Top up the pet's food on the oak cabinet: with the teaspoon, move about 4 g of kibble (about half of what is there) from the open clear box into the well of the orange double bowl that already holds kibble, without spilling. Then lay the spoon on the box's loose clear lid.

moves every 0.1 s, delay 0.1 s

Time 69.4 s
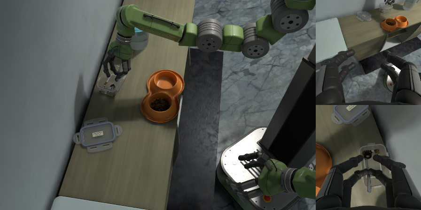C555 R456758469470586460412492548022t518481646i518519647m482506643r482493642e550721487 L559722349439569539555501583064t518540647i518460647m482460646r482540646e639727368

R508504509483502510500
R507503508484501509500
R506501507484500509500
R506499507484500509500
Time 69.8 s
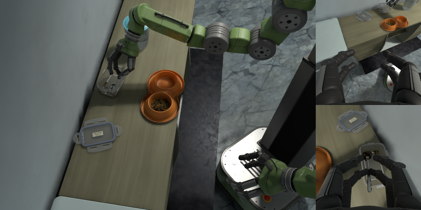C555 R458759473458568440414492551022t518481646i518519647m482506643r482493642e558729492 L559722349439569539555501583064t518540647i518460647m482460646r482540646e639727368

R507498507484501510500
R509496507485504510500
R511495506485506510500
R513494505486508510500
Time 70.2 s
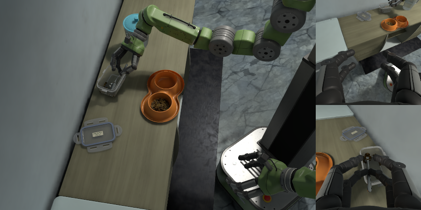C555 R461758475448550431418492557022t518481646i518519647m482506643r482493642e567737495 L559722349439569539555501583064t518540647i518460647m482460646r482540646e639727368

R514494503487510510500
R516494500489508508500
R519493497491504506500
R524494494494498504500
